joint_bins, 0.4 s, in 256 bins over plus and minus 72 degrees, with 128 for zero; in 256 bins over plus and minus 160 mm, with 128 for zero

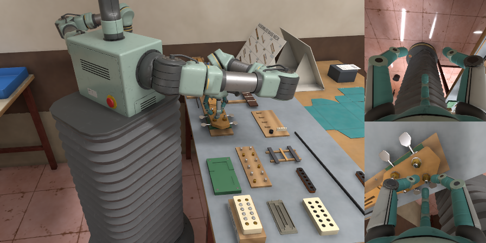R joints 77 46 -87 132 -137 112 65, 364 -181 78, 0 0 -100, -97 26 0, 28, tips 0 -22 146, 19 11 146, -19 11 146. L joints 87 74 -76 122 -128 123 -4, 380 372 188, 0 -1 -100, 98 -18 0, 80, tips 0 48 147, 42 -24 146, -41 -24 146. Torso joints 370. Base. Camera -516 -736 709, 64 54 -55, 64 -77 -2

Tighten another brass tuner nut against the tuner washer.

140 130 116 125 138 116 57 49 128 128 128 128 128 128 128 128 128 128 128 128 128 128 128 128 144 128 128 128 128 128 128 128 128 128 128 128 128 128
